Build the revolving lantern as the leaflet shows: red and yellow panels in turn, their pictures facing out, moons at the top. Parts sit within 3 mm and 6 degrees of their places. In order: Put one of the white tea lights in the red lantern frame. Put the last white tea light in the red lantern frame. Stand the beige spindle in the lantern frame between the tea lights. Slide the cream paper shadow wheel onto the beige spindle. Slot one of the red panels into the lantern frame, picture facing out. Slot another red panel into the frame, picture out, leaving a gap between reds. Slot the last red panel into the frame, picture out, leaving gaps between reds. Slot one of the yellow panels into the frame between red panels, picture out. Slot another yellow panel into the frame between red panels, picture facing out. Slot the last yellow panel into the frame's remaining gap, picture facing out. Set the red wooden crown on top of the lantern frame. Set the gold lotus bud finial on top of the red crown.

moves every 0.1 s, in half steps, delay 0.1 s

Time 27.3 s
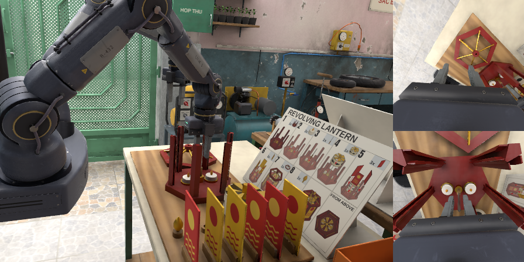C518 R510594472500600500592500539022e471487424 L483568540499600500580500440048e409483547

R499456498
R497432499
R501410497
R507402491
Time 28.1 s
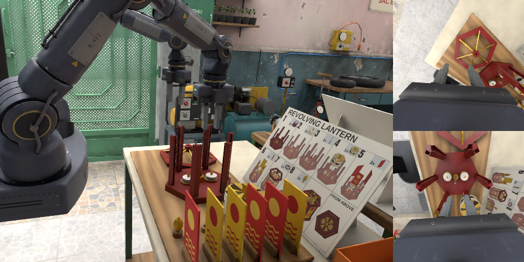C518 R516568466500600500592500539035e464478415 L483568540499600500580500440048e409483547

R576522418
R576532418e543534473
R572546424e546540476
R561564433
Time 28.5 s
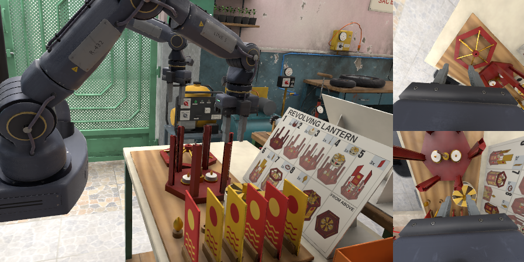C518 R530571451500600500592500539036e471483409 L483568540500600500580500440048e409483547

R546578450
R528582469
R513572484
R503548492
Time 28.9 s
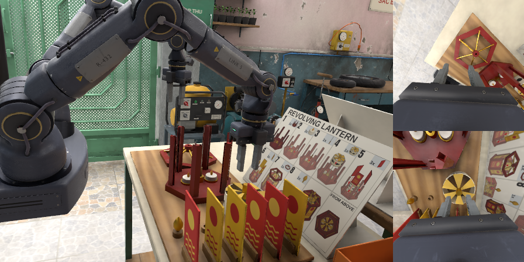C518 R541589439500600500592500539036e479492407 L483568540499600500580500440048e409483547

R499526498
hold
hold
R497498499
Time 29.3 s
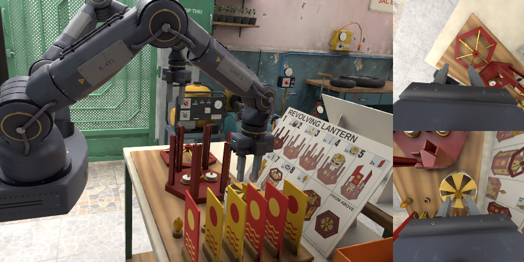C518 R542594439500600500592500539036e482495408 L483568540499600500580500440048e409483547

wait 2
R497514499
R497528499
R497536499
R499532498
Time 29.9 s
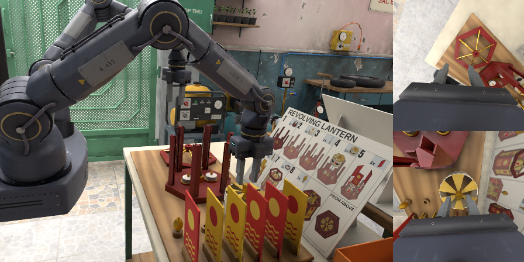C518 R541597439500600500592500539036e483496408 L483568540499600500580500440048e409483547

R499520498
hold
hold
R497498499500500500464
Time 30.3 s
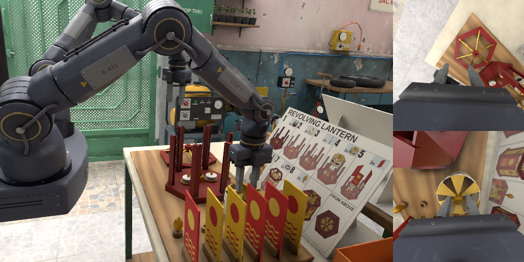C518 R541602439500600500592500539036e484499409 L483568540499600500580500440048e409483547

hold
hold
hold
hold
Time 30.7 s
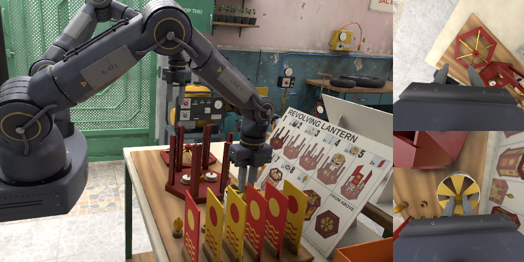C518 R541602439500600500592500539018e484499409 L483568540499600500580501440048e409483547

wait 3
R498484501
R498464501
R499434498
R499408498
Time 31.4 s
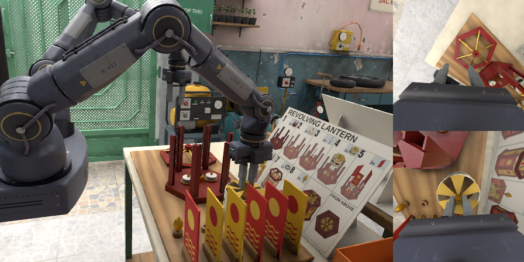C518 R541600439500600500592500539018e483497408 L483568540499600500580501440048e409483547

R498388501e472462486
R498376501e470462485
R496376500
R492374506
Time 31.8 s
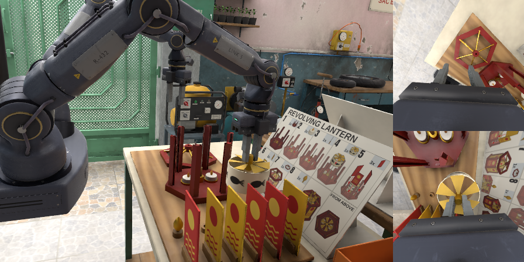C518 R541577439500600500592500539018e477488405 L483568540499600500580500440048e409483547

R480380519
R465392535
R445414556
R428434572
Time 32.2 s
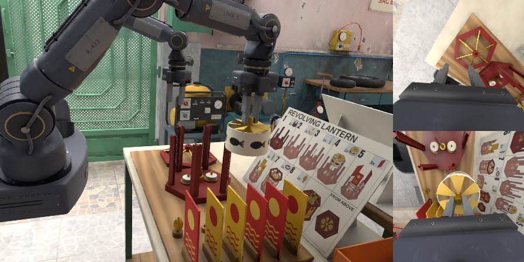C518 R538552443500600500592500539018e469481406 L483568540499600500580501440048e409483547

R416460583
R415482586
R418512583
R428540572
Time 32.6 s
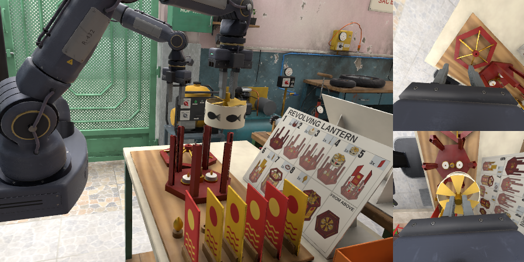C518 R524542458500600500592500539018e461475410 L483568540499600500580501440048e409483547

R449578550e507508521
R469602528
R487598510
R494580502
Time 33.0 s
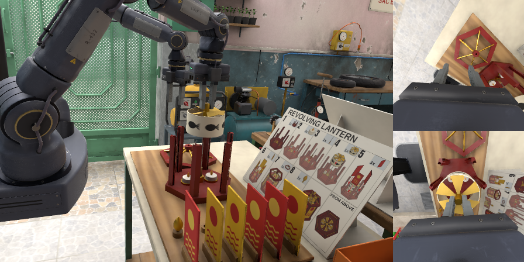C518 R511557472500600499592500539018e461476415 L483568540499600500580500440048e409483547

R499552498
R498532496
R498512496
hold
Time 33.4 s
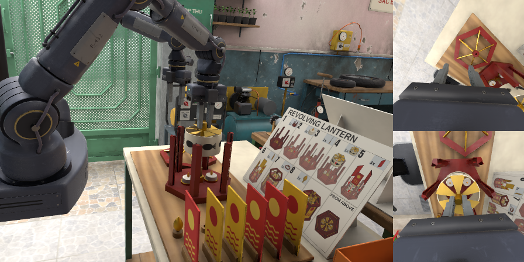C518 R510570472500600500592500539018e464478418 L483568540499600500580500440048e409483547

hold
hold
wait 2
R497512499
R497526499
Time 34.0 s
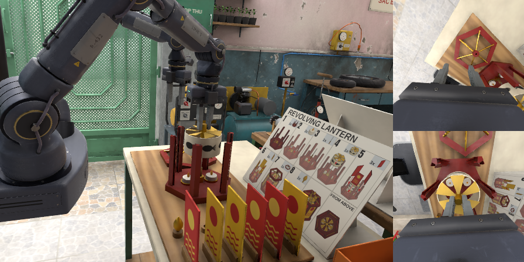C518 R510571472500600500592500539018e464479418 L483568540499600500580500440048e409483547

R499536498497500499500
R499540498
R499534498500500500500
R499526498
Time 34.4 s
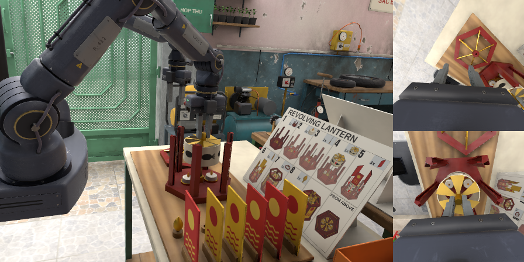C518 R510579472500600499592500539018e466481420 L483568540499600500580500440048e409483547

R499512498
hold
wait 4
R498500496
hold
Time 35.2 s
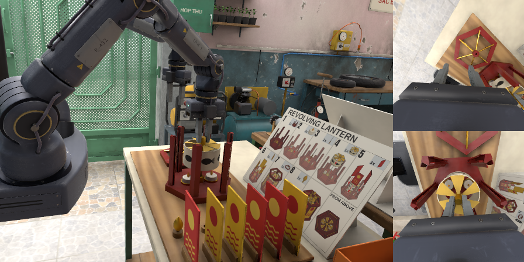C518 R510581472500600499592500539018e467482421 L483568540499600500580500440048e409483547

hold
hold
R499500498500500500516
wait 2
R497500499
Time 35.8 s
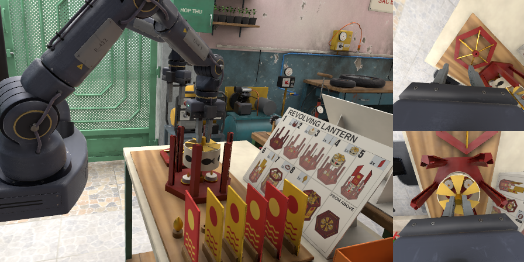C518 R510581472500600499592500539018e467482421 L483568540499600500580500440048e409483547

hold
hold
R499490498
R499476498
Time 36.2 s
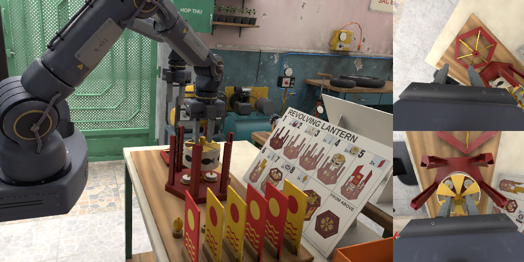C518 R510581472500600499592500539034e467482421 L483568540499600500580500440048e409483547

R498452496
R499424492
R498422468500502500494
R495442437
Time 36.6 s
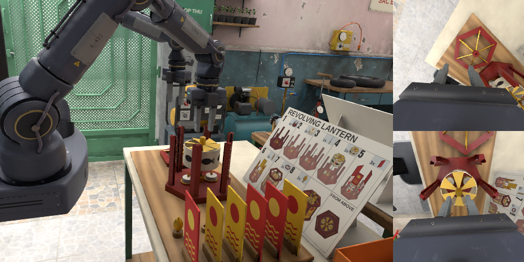C518 R510572471500600499592500539034e464479418 L483568540499600500580500440048e409483547

R494468403500502500500
R494490383500502500500e474476422
R493500371e472480418
R492504369500502500500
